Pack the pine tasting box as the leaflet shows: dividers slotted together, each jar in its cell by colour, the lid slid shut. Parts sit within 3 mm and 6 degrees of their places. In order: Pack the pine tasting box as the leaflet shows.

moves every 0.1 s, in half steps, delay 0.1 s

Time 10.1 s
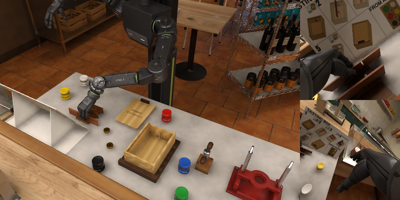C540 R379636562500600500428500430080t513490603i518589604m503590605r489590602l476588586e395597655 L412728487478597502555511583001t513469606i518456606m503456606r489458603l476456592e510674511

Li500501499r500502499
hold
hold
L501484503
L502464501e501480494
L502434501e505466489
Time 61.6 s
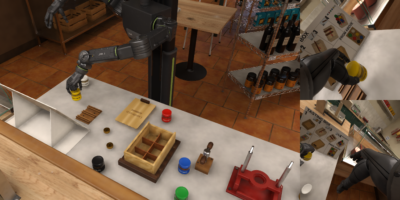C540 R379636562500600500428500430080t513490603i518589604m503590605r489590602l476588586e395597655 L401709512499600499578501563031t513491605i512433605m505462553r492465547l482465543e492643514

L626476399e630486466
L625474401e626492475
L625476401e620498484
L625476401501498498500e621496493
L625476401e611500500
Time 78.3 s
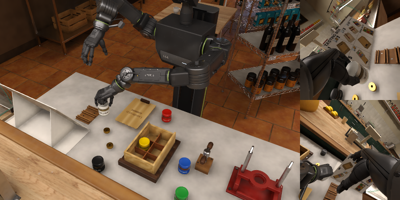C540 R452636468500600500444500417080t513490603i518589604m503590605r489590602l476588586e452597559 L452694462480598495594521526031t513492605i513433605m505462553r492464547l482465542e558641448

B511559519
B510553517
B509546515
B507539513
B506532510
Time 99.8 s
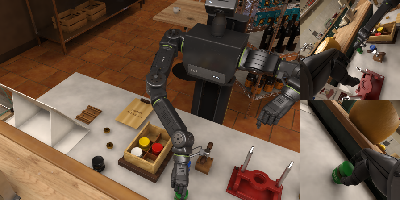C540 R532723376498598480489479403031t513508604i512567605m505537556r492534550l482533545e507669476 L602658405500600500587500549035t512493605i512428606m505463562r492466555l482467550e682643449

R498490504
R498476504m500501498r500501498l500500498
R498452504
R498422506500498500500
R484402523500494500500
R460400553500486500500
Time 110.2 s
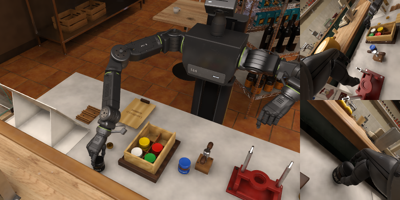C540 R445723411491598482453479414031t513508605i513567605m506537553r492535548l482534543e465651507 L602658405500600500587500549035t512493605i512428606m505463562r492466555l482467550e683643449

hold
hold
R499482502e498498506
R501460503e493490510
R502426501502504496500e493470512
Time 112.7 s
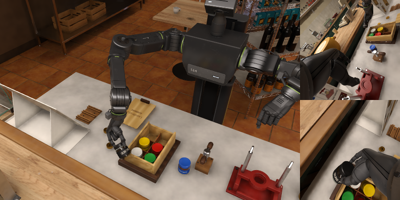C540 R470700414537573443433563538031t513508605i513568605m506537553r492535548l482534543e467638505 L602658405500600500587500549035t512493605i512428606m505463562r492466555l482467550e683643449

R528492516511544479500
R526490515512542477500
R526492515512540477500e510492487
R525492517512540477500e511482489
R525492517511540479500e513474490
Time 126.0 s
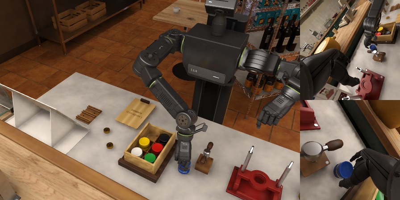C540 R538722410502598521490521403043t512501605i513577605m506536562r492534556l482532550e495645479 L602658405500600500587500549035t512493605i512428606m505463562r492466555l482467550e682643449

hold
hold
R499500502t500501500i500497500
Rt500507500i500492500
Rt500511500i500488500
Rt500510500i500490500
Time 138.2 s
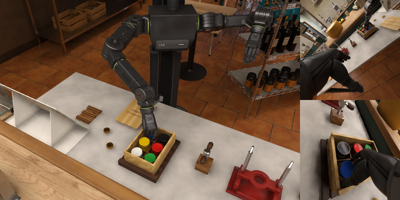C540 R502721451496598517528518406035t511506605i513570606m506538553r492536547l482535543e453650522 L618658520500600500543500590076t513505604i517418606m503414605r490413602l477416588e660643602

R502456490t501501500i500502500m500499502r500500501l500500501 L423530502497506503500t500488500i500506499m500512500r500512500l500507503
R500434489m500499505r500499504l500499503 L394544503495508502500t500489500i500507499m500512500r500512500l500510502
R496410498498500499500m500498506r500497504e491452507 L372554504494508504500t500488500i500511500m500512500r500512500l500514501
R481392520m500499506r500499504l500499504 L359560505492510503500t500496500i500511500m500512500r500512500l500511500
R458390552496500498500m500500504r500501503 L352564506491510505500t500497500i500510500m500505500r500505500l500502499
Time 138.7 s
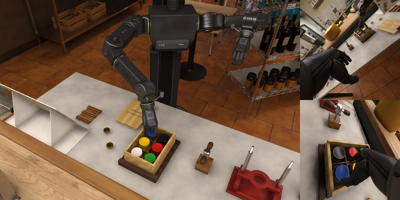C540 R503712449496598517528517405035t512506605i513571606m506536557r492535550l482534545e453646522 L603664519499600498546503589042t513486605i517430605m503432605r490431602l477432592e659641598

R438396580494500498500m500501503r500500503l500500502 L350566506493510506500t500497500i500505500m500505500r500505500l500502500e476458409
R426404597492500499500r500500502l500500501 L349566507493510506500t500498500i500501500m500501500l500502500
R421408603492500499500l500500501 L350564506493510506500t500493498i500503499m500503499
R420412607492500499500r500500501 L350564506493512506500t500499500i500501500m500501500
R420414607494500498500l501500501 L350566506492512508500t500496499i500503500m500501500
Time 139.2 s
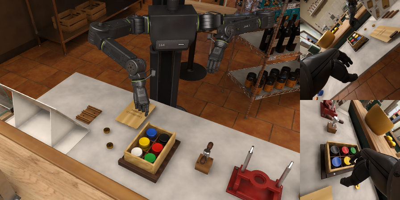C540 R492691462497599512528512405035t512507605i513571606m506537562r492535554l482533548e434634534 L574678519497600493551508585028t513480604i517439605m503440605r490440602l477438592e654633579

R419414609494500498500 L350566506492510508500t500502501i500500501e402500352
R419414609494500498500r500499501 L350566506492510508500e385516356
R419414609494500498500l500500501 L350564506492510508500i500499500
R422416606494498499500 L350566506492510508500t500501500
R426420603494498499500 L351566504492510508500e361560393
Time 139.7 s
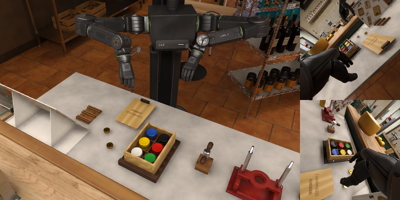C540 R475674483499600505527505404035t512507605i513571606m506537562r492534555l482533550e414633555 L544691520493599489557513581027t513480605i517441606m503440605r490440602l477438592e634633550

R434426594494498499500 L351566504492510508500e354564409
R441436582496500498500 L351566504491510507500e353570427
R455450565498500499500 L355566503491508505500e357572443
R466462549498500499500e491518531 L361568504493508506500e364574462
R480476533e492512525 L379568503493508506500e381570473
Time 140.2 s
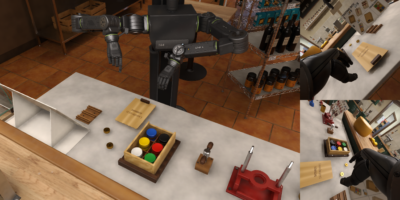C540 R461659502500600500528500404035t512507605i513571606m506537562r492534556l482533550e404641575 L511706520488598485563519576028t513481605i517440605m503440605r490440602l477438592e600648530

L403566502e410564488
R498494510 L436562503496504505500e436558497
L464550502e462548501
L487538501e484530502
L497522501e495520502
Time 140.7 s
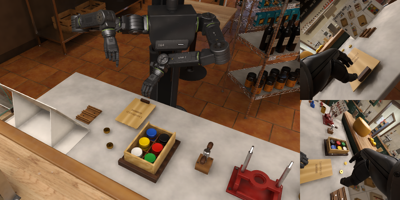C540 R459657505501600500528500404035t512507605i513571606m506537562r492534556l482533550e404642577 L494718520485598484565522573028t513481605i517440605m503440605r490440602l477438592e587659528

Le497508501
hold
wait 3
L504498502
R506498502 L506498501
hold
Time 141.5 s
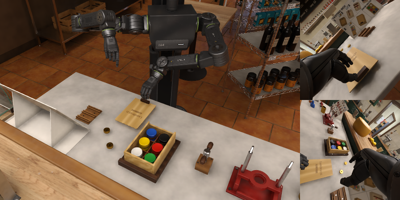C540 R459657505501600500528500404035t512507605i513571606m506537562r492534556l482533550e404642577 L494721520485597483564523573028t513481605i517440605m503440605r490440602l477438592e587660529

hold
hold
hold
R501498503 L501514503
L501526503
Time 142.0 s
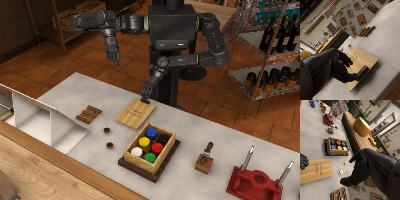C540 R459657505501600500528500404035t512507605i513571606m506537562r492534556l482533550e404642577 L495721519485597483564523573028t513481605i517440605m503440605r490440602l477438592e587660529

L501540503498502499500
L501544503
L503542503
L501534503499500502500e496524505
L503522503
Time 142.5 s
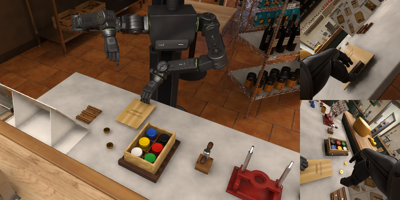C540 R459657505501600500528500404035t512507605i513571606m506537562r492534556l482533550e404642577 L495729519485597483565523572028t513481605i517440605m503440605r490440602l477438592e587666530

hold
hold
Lt500497500i500504500m500502500r500503500l500502500
Lt500495500i500506500m500504500r500505500l500505500
Lt500495500i500506500m500504500r500505500l500505500
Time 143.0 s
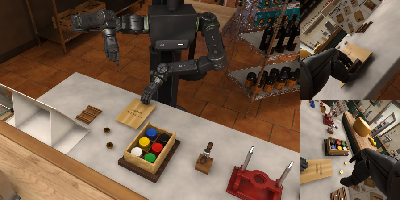C540 R459657505501600500528500404035t512507605i513571606m506537562r492534556l482533550e404642577 L495730520485597483565523572025t513479605i517442606m503442605r490442602l477439592e587667530

Lt500495500i500506500m500504500r500505500l500505500
Lt500496500i500506500m500504500r500505500l500506500
Lt500496500i500506500m500504501r500505500l500506500
Lt499500500i500501499m500504500r500505500l500506500
Lm500505500r500505500l501506500
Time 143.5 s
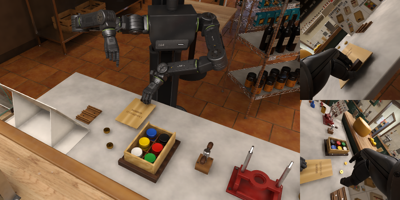C540 R459657505501600500528500404035t512507605i513571606m506537562r492534556l482533550e404642577 L495730520485597482565523572014t513474605i518449606m503448606r490450602l476449592e587667530

Lm500506500r500505500l501506500
Lm500505500r500506500
Lt500496499i500502500m500500499r500502500l500500499
Lt501490497i500504499m500500498l500499500
Lt501489497
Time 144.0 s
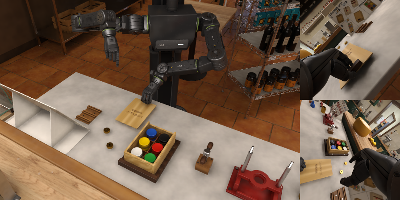C540 R459657505501600500528500404035t512507605i513571606m506537562r492534556l482533550e404642577 L495730520485597483565523572012t512475605i517449605m503452605r490455603l477455591e587667530

Lm500502500r500501499
Lt500492498m500503499r500502499
Li500505499
Lr500503499
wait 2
L501482503496502505500
L503464503492502508500
L509442504492504509500
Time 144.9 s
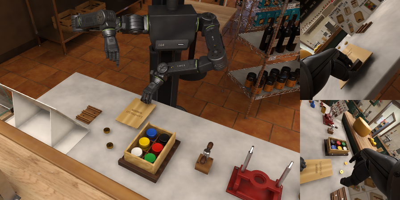C540 R459657505501600500528500404035t512507605i513571606m506537562r492534556l482533550e404642577 L494729520484597482565525572011t513474604i518449606m503452605r489455603l477454592e587667530

L523428508492502509500e535460495
L559428519
L602436526
L636448528e634454527
L652456517e653450544
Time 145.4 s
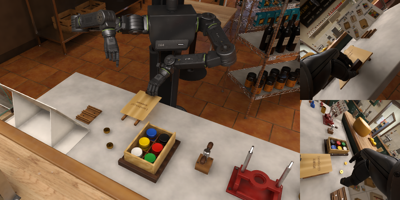C540 R459657505501600500528500404035t512507605i513571606m506537562r492534556l482533550e404642577 L507715523479595478564531570011t513474604i518449606m503452605r489455603l477454592e603659531

L650460486e653442559
L640462451e641436571
L622466417e616432569
L603472401t499492498i499505498m500501500r501502499
L581490406
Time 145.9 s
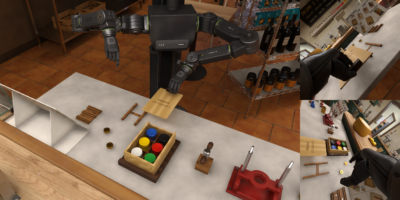C540 R459657505501600500528500404035t512507605i513571606m506537562r492534556l482533550e404642577 L532709515479595478565531570011t513474604i518449606m503452605r489455603l477454592e626649541

L561508424
L537524455
L520530478
L507524494
hold
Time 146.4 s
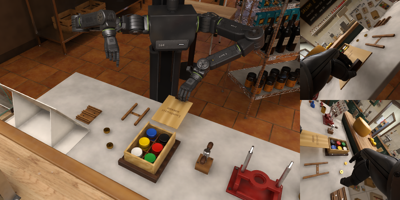C540 R459657505500600500528500404035t512507605i513571606m506537562r492534556l482533550e404642577 L542712503479595478565530570011t513474604i517448605m503451606r490455603l477454592e633646547

hold
hold
Lt498493498m501502499
hold
L500500500498502499500
L498502495497504501500
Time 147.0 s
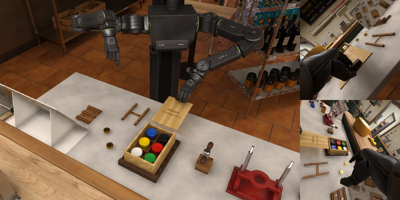C540 R459657505500600500528500404035t512507605i513571606m506537562r492534556l482533550e404642577 L542713503479595478565530570011t512474604i517448605m504451605r490455603l477454592e633648547

L499504493496506500500
L501502494497504501500
L501500498
hold
hold
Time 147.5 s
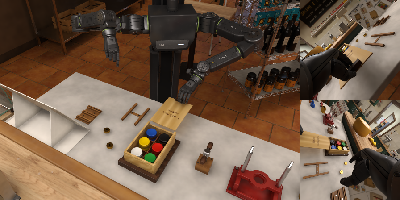C540 R459657505500600500528500404035t512507605i513571606m506537562r492534556l482533550e404642577 L542714501478595477566531568011t512474604i517449605m504451605r489455603l477454592e633648546

L498504499499498502500
L497508497
L496508494499496502500
L495504491
L494500489
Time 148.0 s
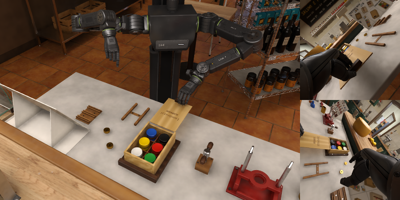C540 R459657505500600500528500404035t512507605i513571606m506537562r492534556l482533550e404642577 L541715500478595477565532569011t512474604i517449605m504451605r489455603l477454592e632650546

L492498488
hold
hold
hold
hold
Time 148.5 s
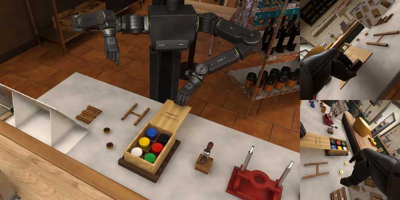C540 R459657505500600500528500404035t512507605i513571606m506537562r492534556l482533550e404642577 L540715498478595477565532569011t512474604i517449605m504451605r489455603l477454592e631650545

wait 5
L495500491
L488500477e478492484
L478500460
L470500444
L459498428
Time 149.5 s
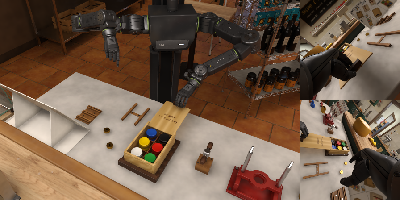C540 R459657505500600500528500404035t512507605i513571606m506537562r492534556l482533550e404642577 L537715493478595477565532569011t512474604i517449605m504451605r489455603l477454592e626649541

L452498414
L448498404
L445498400
L444496398
L445496400
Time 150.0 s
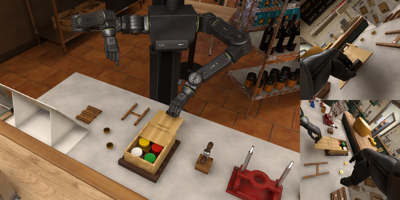C540 R459657505500600500528500404035t512507605i513571606m506537562r492534556l482533550e404642577 L527716476478595478565531569011t512474604i517449605m504451605r490455603l477454592e613647534

L449496406
L454496415
L464496432
L472496449
L482496466
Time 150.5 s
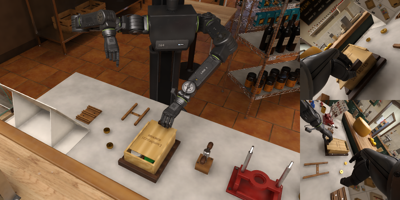C540 R459657505500600500528500404035t512507605i513571606m506537562r492534556l482533550e404642577 L517716457478595477565532569011t512474604i517449605m504452605r490455603l477454592e589644528

L488496477
L493496486
L496498494500500500500
Lt500492498i501505498r501503498
hold
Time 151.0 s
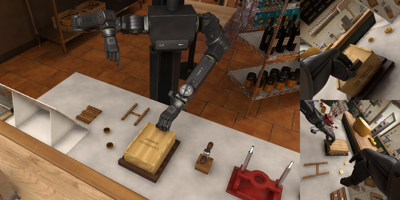C540 R459657505500600500528500404035t512507605i513571606m506537562r492534556l482533550e404642577 L515715454478595477565532569011t512474604i517449605m504452605r490455602l477454592e582643528

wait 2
Lt499496499i500503499m500501499r500501500
Lt499500500i499500500m499500500r499500500
Lt500501500i500499500m500499500r500499500l500499500
L503498503t500502500i500498500m500498500r500498500l500498500
Lt500502500i500498500m501497500r500498500l500497500
Lt500503500i500497500m500497500r500497500l500496500
Lt500503500i500496500m500493500r500493500l499492500
Li500497500r500493499l500491500
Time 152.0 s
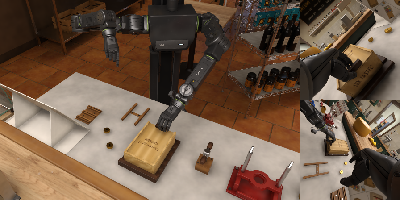C540 R459657505501600500528500404035t512507605i513571606m506537562r492534556l482533550e404642577 L515715454478595477565532569018t513477605i518445605m504448605r490452602l477451592e583643528

Lr500492500l500492500
hold
L501490503
L503480503
L505462509
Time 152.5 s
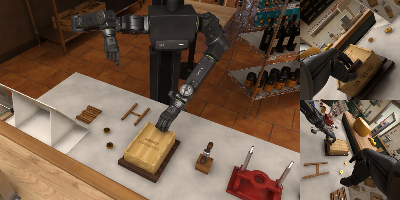C540 R459657505501600500528500404035t512507605i513571606m506537562r492534556l482533550e404642577 L515715454478595477565532569024t513479605i518442605m504442605r490442602l477441592e583643528

L510444517
L517426531
L526418546
L532418557
L534428558
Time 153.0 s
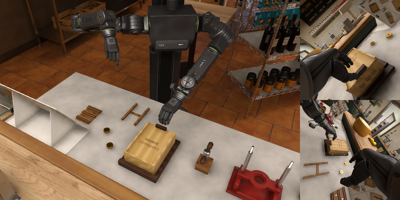C540 R459657505501600500528500404035t512507605i513571606m506537562r492534556l482533550e404642577 L517704457478595477565532569024t513479605i518442605m504442605r490442602l477441592e588633530

L528444551
L520460539
L514476528
hold
hold
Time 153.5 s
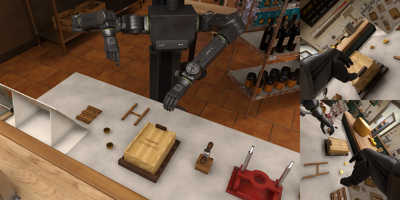C540 R459657505501600500528500404035t512507605i513571606m506537562r492534556l482533550e404642577 L522693467478595477565532569024t513479605i518442605m504442605r490442602l477441592e598623534

hold
hold
hold
hold
hold
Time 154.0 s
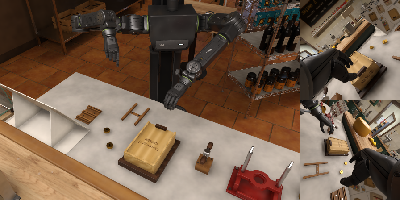C540 R459657505501600500528500404035t512507605i513571606m506537562r492534556l482533550e404642577 L523693467478595477565532569024t513479605i518442605m504442605r490442602l477441592e598623535

hold
hold
hold
hold
hold
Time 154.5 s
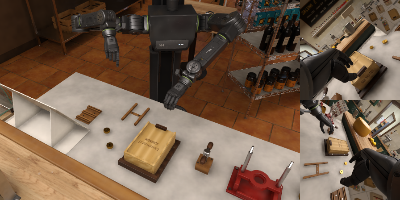C540 R459657505501600500528500404035t512507605i513571606m506537562r492534556l482533550e404642577 L523693467478595477565532569024t513479605i518442605m504442605r490442602l477441592e598623535

done
